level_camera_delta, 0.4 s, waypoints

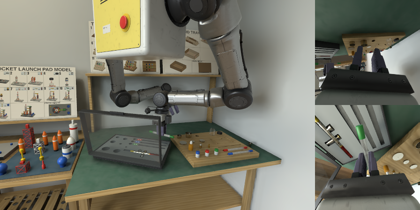R 25 312 761, 0 100 0, 52 0 85, 10. L 123 281 1038, 40 82 -41, 91 -29 31, 26. Base. Camera 422, 0 22 98, 100 -2 0

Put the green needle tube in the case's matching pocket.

R452543499500467501498 L500500500 B500500500
